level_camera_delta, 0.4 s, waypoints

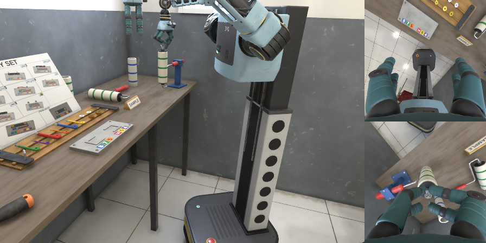R -92 182 1471, 0 100 0, -79 0 -61, 2, tips 1 -5 134, 19 13 105, -19 13 106, -19 -12 105. L -169 66 940, 0 100 0, -20 0 98, 112, tips 19 66 131, 19 -66 131, -19 -66 131, -19 66 131. Base. Camera 1260, 1 40 91, 100 -3 0

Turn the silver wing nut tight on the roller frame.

R491500493500500500498t500507497i500500500m500500500r500500501 L500500499 B500500500
